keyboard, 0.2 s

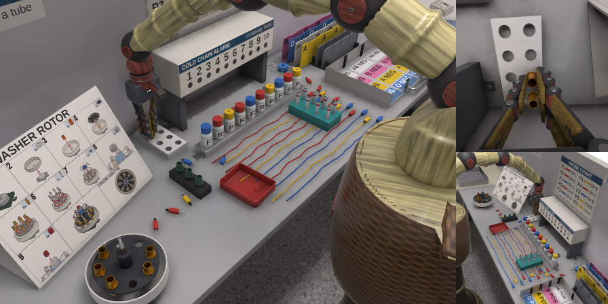R -242 811 1050, 1 100 0, -68 1 -73, 15. Base. Camera 871, 0 65 76, 100 0 0

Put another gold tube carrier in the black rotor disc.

> r13 x7
